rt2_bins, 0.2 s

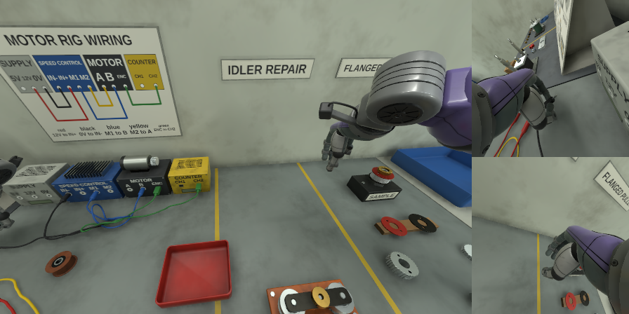R 456 -309 193, 0 0 -100, 87 -50 0, 26, tips 15 26 124, 23 67 125, 6 67 125, -10 40 66. L 514 568 31, 0 1 -100, 25 -97 -1, 1, tips 17 -35 106, 19 -56 108, 6 -45 63, -10 -44 55. Base. Camera 183 -16 443, 79 -15 -59, -18 -98 0

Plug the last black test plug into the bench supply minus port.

0 128 128 128 128 128 128 185 128 128 128 128 128 128 128 128 128 128 128 128 127 120 117 127 128 103 255 128 128 128 128 128 128 128 128 128 128 128 128 128 128 128
